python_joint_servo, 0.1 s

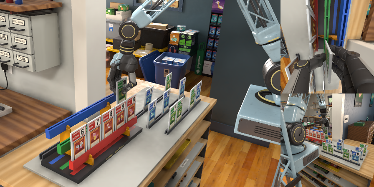R joints -9 28 10 107 -10 41 30, 686 177 226, 9 -1 -100, 99 -8 9, 0, tips 0 -13 175, 30 10 177, 0 10 178, -30 11 177. Torso joints 583. Base. Camera 92 1245 743, 39 -83 -40, -89 -45 5
arm.servo_j([-0.161, 0.485, 0.167, 1.873, -0.179, 0.710, 0.520])
arm.gripper.move(0.000)
arm.move_thumb(0.000, -0.013, 0.175)
arm.move_index(0.030, 0.010, 0.177)
arm.move_middle(0.000, 0.010, 0.178)
arm.move_ring(-0.030, 0.011, 0.177)
torso.move(0.583)
base.move(0.000, 0.000, 0.000)

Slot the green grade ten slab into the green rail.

arm.servo_j([-0.171, 0.478, 0.158, 1.883, -0.188, 0.689, 0.541])
arm.move_thumb(0.000, 0.015, 0.158)
arm.move_index(0.030, -0.005, 0.171)
arm.move_middle(0.000, -0.004, 0.171)
arm.move_ring(-0.030, -0.004, 0.171)
